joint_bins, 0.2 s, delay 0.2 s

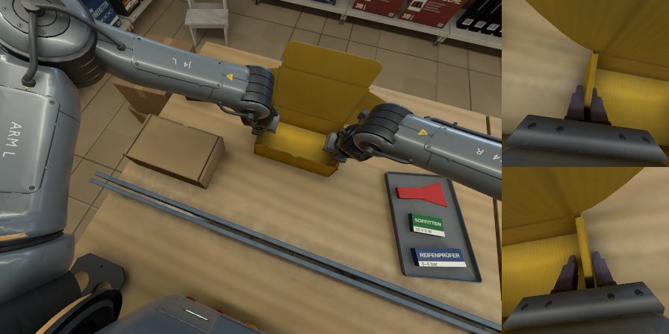R joints 107 25 -123 99 -55 -12 -19, 581 -137 887, 41 0 -91, 2 -100 0, 30. L joints 109 20 -123 100 -56 -12 -11, 576 102 904, 43 0 -90, 1 -100 0, 12. Torso joints 358. Base. Camera 214 19 1466, 34 12 -93, 34 -94 0

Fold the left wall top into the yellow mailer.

129 127 130 126 125 134 127 82 137 129 135 132 120 132 131 33 128 128 128 128
